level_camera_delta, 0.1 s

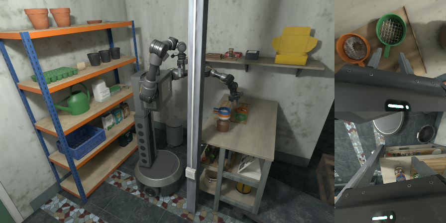R 102 465 1547, 0 100 0, 32 0 95, 110. L 633 865 1683, 15 94 -30, -89 0 -46, 46. Base. Camera 969, -2 47 88, 100 4 0

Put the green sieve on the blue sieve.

R499500500 L505512504501501499500 B500500500
